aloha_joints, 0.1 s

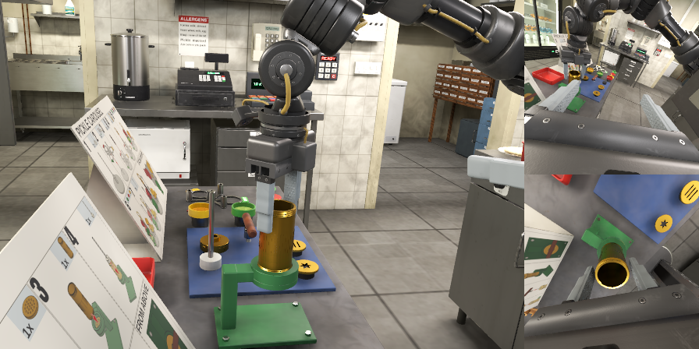R joints 114 10 -127 77 -62 30 28, 612 -155 185, 0 0 -100, -77 -64 0, 61. L joints 47 44 -29 127 -50 15 -96, 447 83 329, 7 -99 -15, -99 -8 8, 110. Torso joints 791. Camera 836 415 431, -31 -91 -29, -95 31 5
[0.821, 0.762, -0.500, 2.215, -0.880, 0.254, -1.676, 1.00, 1.981, 0.167, -2.223, 1.346, -1.089, 0.522, 0.483, 0.55, 0.791]

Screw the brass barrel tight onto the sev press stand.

[0.820, 0.762, -0.500, 2.215, -0.879, 0.254, -1.677, 1.00, 1.989, 0.161, -2.244, 1.353, -1.067, 0.529, -0.084, 0.55, 0.792]
